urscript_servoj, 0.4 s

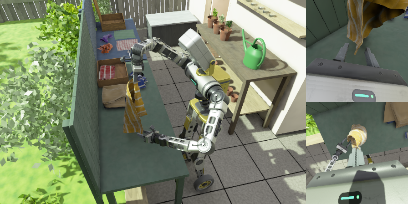R joints 127 12 -96 62 112 -105 59, 497 -66 1309, 17 -5 -98, -14 -99 2, 2. L joints 49 42 -82 91 -42 8 82, 508 37 911, 47 -81 -34, -88 -40 -26, 50. Torso joints 482. Base. Camera 747 1034 2112, -24 -71 -66, -94 34 -3
servoj([2.2184, 0.2012, -1.6710, 1.0744, 1.9551, -1.8271, 1.0242]) # right
rq_move(251) # right
servoj([0.8603, 0.7345, -1.4308, 1.5836, -0.7320, 0.1366, 1.4361]) # left
rq_move(139) # left
set_torso([0.482])
set_base([0.000, 0.000, 0.0000])

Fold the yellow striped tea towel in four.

servoj([2.2188, 0.2012, -1.6711, 1.0745, 1.9550, -1.8271, 1.0260]) # right
rq_move(255) # right
servoj([0.8626, 0.7350, -1.4328, 1.5844, -0.7316, 0.1361, 1.4375]) # left
rq_move(181) # left
set_base([0.000, 0.000, 0.0003])
